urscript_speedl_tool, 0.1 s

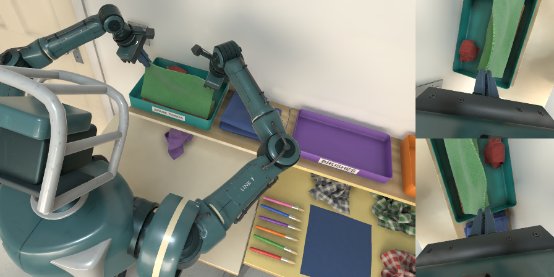R 58 682 749, -13 90 42, 31 -37 88, 3. L -165 670 824, 37 90 23, -30 35 -89, 3. Base. Camera 1167, 5 80 60, 100 -7 0

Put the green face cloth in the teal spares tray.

speedl(in_tool([-0.024, 0.051, 0.062, 0.00, 0.00, 0.00]), a=5) # right
rq_move(242) # right
speedl(in_tool([-0.018, -0.055, 0.060, 0.00, 0.00, 0.00]), a=5) # left
rq_move(250) # left
set_base([0.000, 0.000, 0.00])
